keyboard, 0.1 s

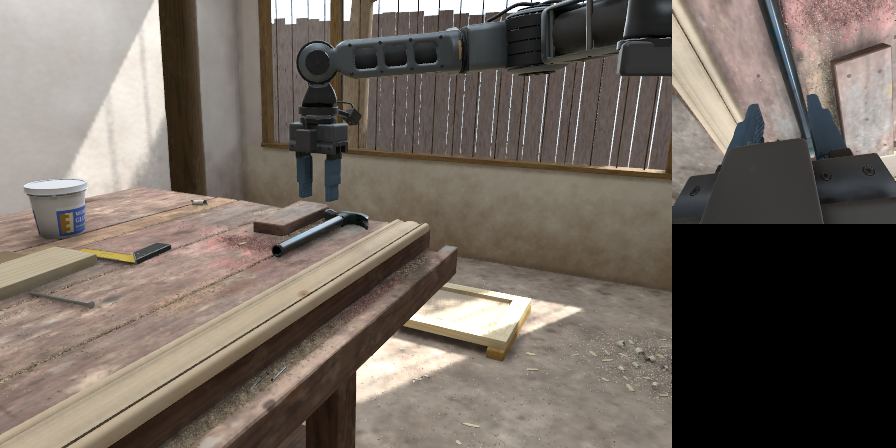R -30 198 961, 0 100 -1, -82 1 57, 48. Camera 289, 0 26 97, 100 0 0

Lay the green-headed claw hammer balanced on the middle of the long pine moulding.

> a1 f3 w8 q2
